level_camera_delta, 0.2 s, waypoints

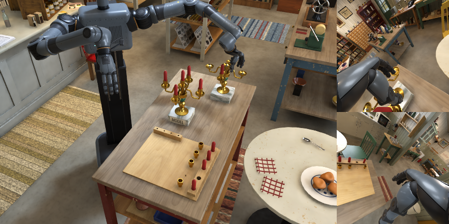R -256 779 1158, 0 100 0, 25 0 -97, 96, tips 17 -13 122, 29 106 123, 6 107 125, -18 107 121. L 392 909 1525, 0 100 -1, -71 0 -70, 59, tips 17 -9 124, 27 -84 125, 6 -84 125, -13 -40 67. Base. Camera 1205, 0 63 78, 100 0 0

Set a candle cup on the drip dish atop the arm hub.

R497502495501500500500t500500500 L499500494501499500501t500500500i500500500m500500500r500500499 B519499448
